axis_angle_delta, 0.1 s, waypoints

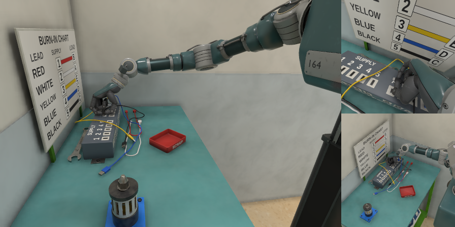R 647 -372 877, 1 37 -93, 100 0 1, 2, tips 19 34 106, 20 57 108, 7 44 64, -10 43 57, -22 42 51. Base. Camera 516 368 1194, -17 -91 -39, -98 17 4

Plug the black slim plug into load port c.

position: 0.0 0.1 -0.2; rotation: 1.00 -0.02 0.00 9.2; gripper: 0.0; thumb: 0.0 0.8 -0.3; index: 0.1 -0.8 -0.4; middle: 0.0 0.0 0.0; ring: 0.0 0.0 0.0; little: 0.0 0.0 0.0
base: 0.0 0.1 0.0
